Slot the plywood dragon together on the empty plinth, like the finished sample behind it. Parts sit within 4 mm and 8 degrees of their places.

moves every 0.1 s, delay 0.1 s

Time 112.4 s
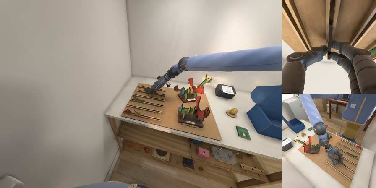C540 R523630424440578517472500404002t500488677i515512678m485512678e640524326

R499497500t500529483i500477488m500478489
R499489499
R499479499500500499500e499487497
R502466496500500498500e498477494
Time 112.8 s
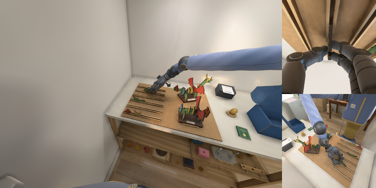C540 R523626424440578518472500404000t500489676i515511677m485512677e640521325

R507457492499500497500e500470489
R516455484498500495500
R524459476498500493500
R530464471497500492500
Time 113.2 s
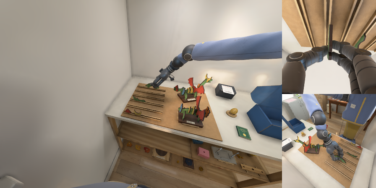C540 R530609418445582517472501404000t500489676i515511677m485512677e643507317

R533469468497499491500
R535473467497499491500e509467472
R536476466497499491500e509468471
R536478465497500492500e510472470
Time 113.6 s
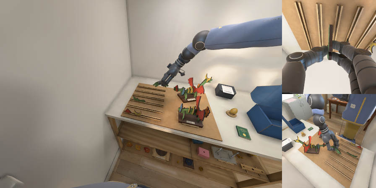C540 R545598405455588514472501404000t500489676i515511677m485512677e648493305

R537480465497500492500e510475470
R538482464496500491500e509477470
R538483464496499491500e508478470
R538485464497499491500e508480469
